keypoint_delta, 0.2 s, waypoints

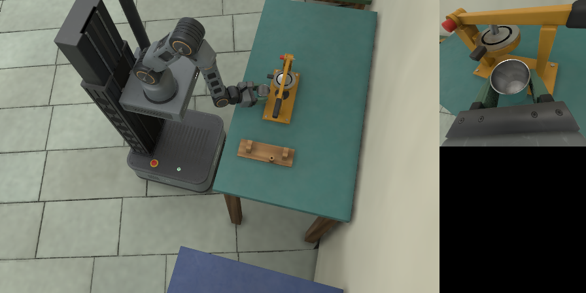R 65 1326 802, 91 35 22, 23 2 -97, 56. Base. Camera 1416, -8 92 39, 100 9 0

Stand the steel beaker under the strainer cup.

R502519515499499495498498513 B500500500
